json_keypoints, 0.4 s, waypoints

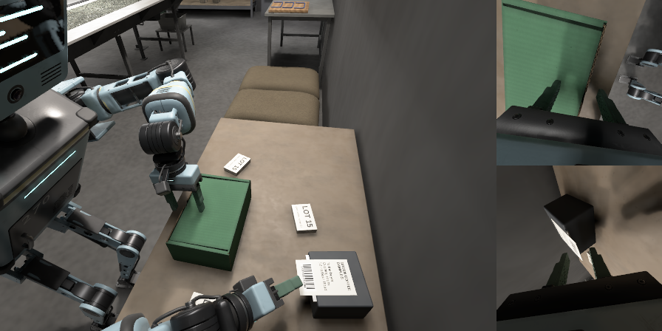R 795 -127 86, 65 63 -42, -48 -9 -87, 38. L 514 31 90, 14 -11 -98, -99 0 -14, 68. Base. Camera 772 -350 625, -16 72 -68, 98 20 -3
{"right": {"points": [717.2, -202.4, 137.1, 809.3, -124.1, 111.7, 781.0, -129.1, 60.9]}, "left": {"points": [497.1, 44.0, 208.5, 470.0, 31.1, 84.2, 557.4, 31.4, 96.5]}, "base": [0.0, 0.0, 0.000]}

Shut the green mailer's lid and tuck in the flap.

{"right": {"points": [737.7, -180.3, 134.8, 831.6, -104.1, 109.4, 803.2, -108.4, 58.5]}, "left": {"points": [513.6, 61.6, 239.0, 492.6, 45.9, 116.9, 561.2, 46.0, 124.6]}, "base": [0.0, -0.1, 0.000]}
